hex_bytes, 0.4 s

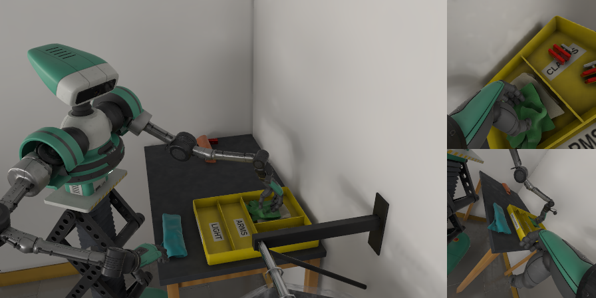R -249 924 976, 11 97 24, 43 -26 86, 68, tips 15 5 125, 21 88 125, 4 89 126, -13 89 122, -27 89 109. L 153 1021 1418, -36 93 -4, -92 -36 -12, 39, tips 15 -20 124, 21 -74 125, 4 -74 125, -13 -75 121, -27 -77 109. Base. Camera 1069, -1 47 88, 100 3 0

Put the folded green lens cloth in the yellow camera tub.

80080080080080080049A80080080080080080080080080080080080080080080084485583D800800800BF98027C080080085180080085A800800851800800853800800800800
